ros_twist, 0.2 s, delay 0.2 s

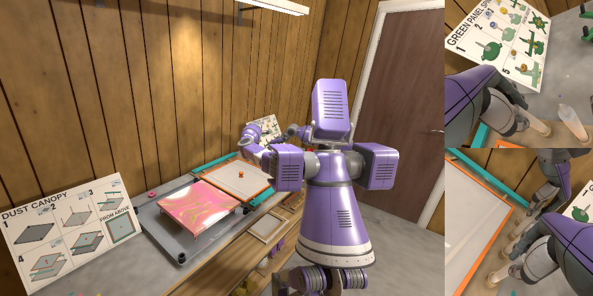R 615 47 1004, 0 0 -100, 74 68 0, 9, tips 15 33 124, 24 54 125, 6 61 125, -10 40 62. L 726 146 1004, 0 0 -100, -98 21 0, 10, tips 15 -33 124, 24 -58 126, 7 -58 125, -10 -41 59. Base. Camera -733 492 1644, 91 -6 -40, -6 -100 1

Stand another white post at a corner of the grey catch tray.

right_twist: {linear: {x: -0.024, y: 0.017, z: 0.127}, angular: {x: -0.01, y: -0.02, z: -0.02}}
right_gripper: {position: 0.000}
right_thumb: {thumb_x: 0.000, thumb_y: 0.006, thumb_z: 0.000}
right_index: {index_x: 0.000, index_y: 0.000, index_z: 0.000}
right_middle: {middle_x: 0.000, middle_y: -0.005, middle_z: -0.002}
right_ring: {ring_x: 0.000, ring_y: 0.003, ring_z: -0.008}
left_twist: {linear: {x: -0.024, y: 0.024, z: 0.126}, angular: {x: 0.01, y: -0.03, z: -0.02}}
left_gripper: {position: 0.000}
left_thumb: {thumb_x: 0.000, thumb_y: 0.000, thumb_z: 0.000}
left_index: {index_x: 0.000, index_y: 0.000, index_z: 0.000}
left_middle: {middle_x: 0.000, middle_y: 0.000, middle_z: 0.000}
left_ring: {ring_x: 0.000, ring_y: -0.005, ring_z: -0.008}
cmd_vel: {linear: {x: 0.000, y: 0.000}, angular: {z: 0.00}}
